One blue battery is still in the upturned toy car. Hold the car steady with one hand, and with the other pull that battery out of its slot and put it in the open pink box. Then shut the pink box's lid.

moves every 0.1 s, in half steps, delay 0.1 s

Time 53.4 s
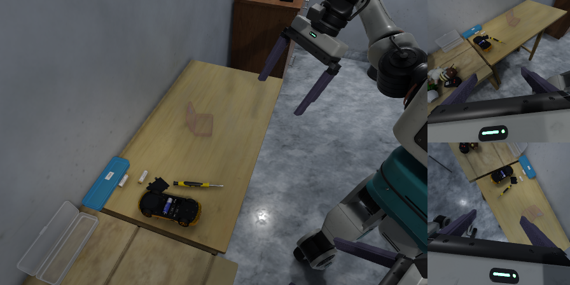C548 R542612388461591485446490583128e603573461 L551640295452568556578503562128e629645227

hold
Le503486483
Le509462457
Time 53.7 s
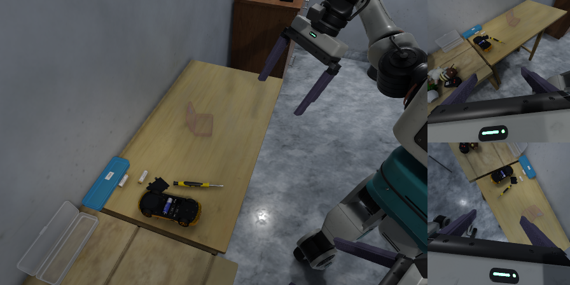C548 R542612388461591485446490583128e603573461 L551640295453568556578503562128e630644226

Le511446446
Le513442448
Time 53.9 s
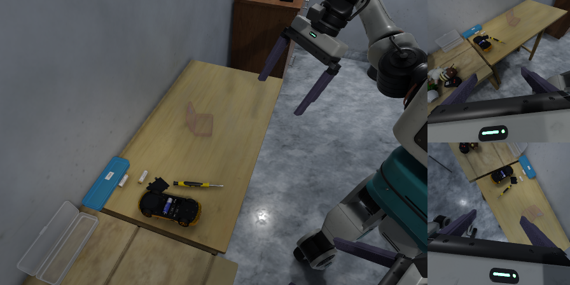C548 R542612388461591485446490583128e603573461 L551640295452568556578503563128e631638220

Le512440453
Le509438457
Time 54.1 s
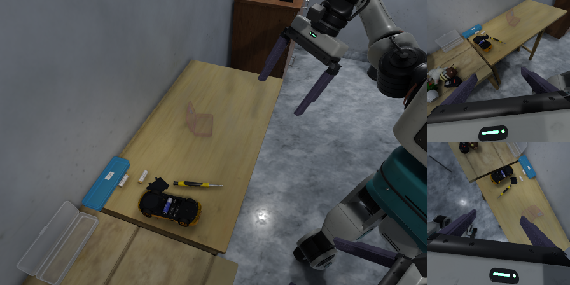C548 R542612388461591485446490583128e603573461 L551640295452568556578503563128e632631215

Le508438463
Le507440468
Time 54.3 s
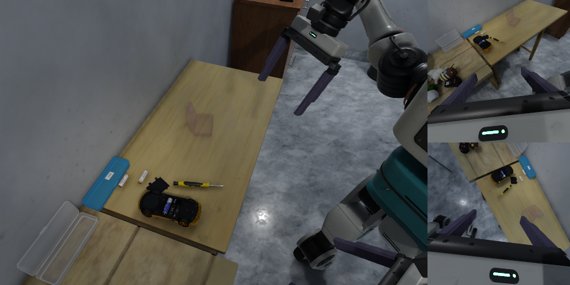C548 R542612388461591485446490583128e603573461 L551640295452568556578503563128e633624210

L501500502e507438471
R500500500500500500478 L501500502500500500480e505438475
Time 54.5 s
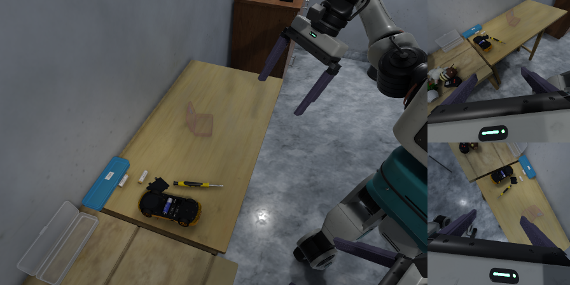C548 R542612388461591485446490583128e603573461 L551640295452568556578503563128e634618207

R497500499 L500494514504504502500e499464488
R492502498497498499500 L501484533510512508500e496494501
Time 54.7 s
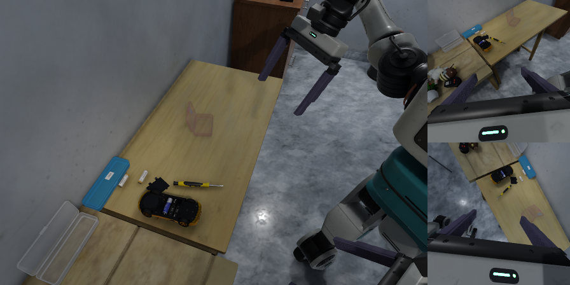C548 R541612388461591485446490583128e603573461 L551639297453566558579503561123e634613206

R481506496494496502500 L501478550515518511500
R471508496492494503500 L501476562519520514500
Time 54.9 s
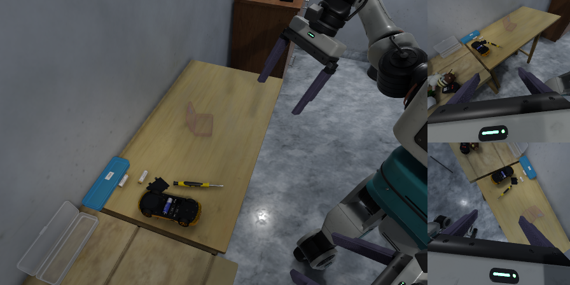C548 R539613387460590482444492583106e603574461 L551636303454560566583503555108e633614206

R462510494489492502500 L502470569522522514500
R455512492488490504500 L502466574523524516500
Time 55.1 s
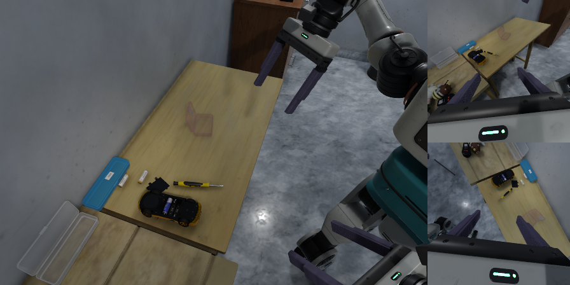C548 R536614387461589478442495581106e603575461 L551634309456554572587504550108e631617208

R450512491486490505500 L504462573524522517500
R447512490486490505500 L506460569527520518500
